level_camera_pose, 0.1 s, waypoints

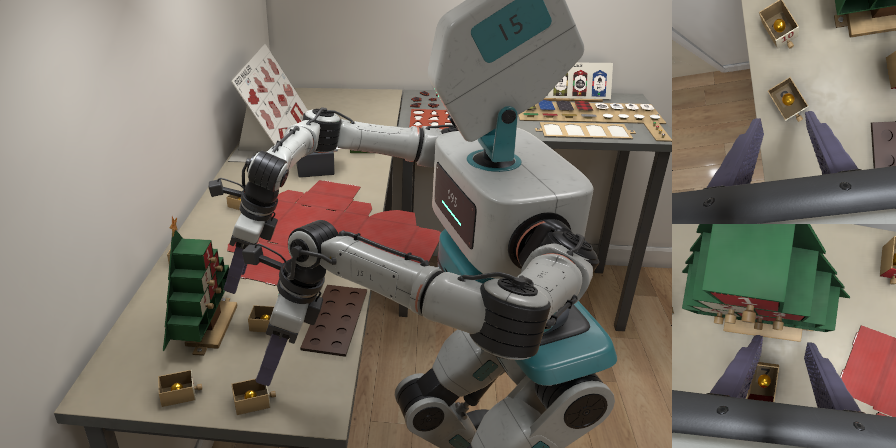R -226 747 1074, -34 94 5, 14 0 99, 56. L -134 744 813, -34 94 5, 14 0 99, 56. Base. Camera 1649, -1 50 86, 100 3 0
R443687519466594505514500599056 L467686453466594505514500599056 B500500500

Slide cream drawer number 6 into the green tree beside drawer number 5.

R451688541465594504515501599056 L467686453467594505515500599056
